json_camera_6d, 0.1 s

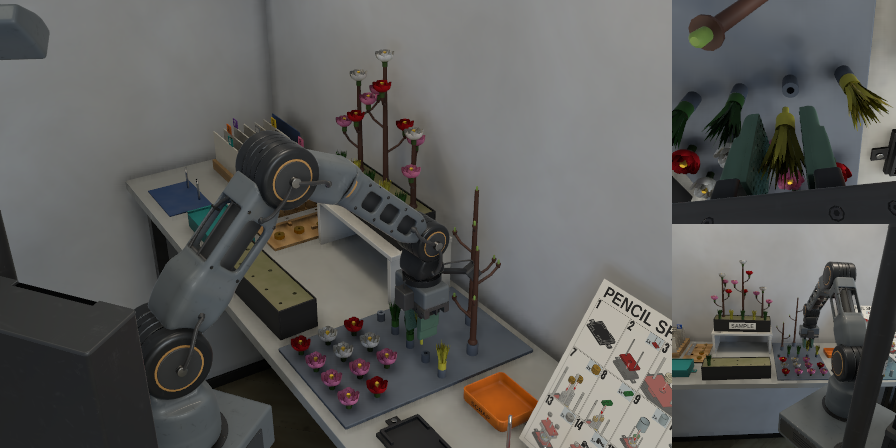R 156 186 1589, 4 88 48, 49 40 -77, 26. Camera 1816, -3 -88 -48
{"arm": {"position": [0.156, 0.186, 1.589], "rotation": [0.869, -0.265, 0.417, 0.493, 0.401, -0.772], "gripper": 0.026}}

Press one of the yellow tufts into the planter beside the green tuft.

{"arm": {"position": [0.119, 0.157, 1.593], "rotation": [0.869, -0.263, 0.418, 0.493, 0.401, -0.772], "gripper": 0.000}}
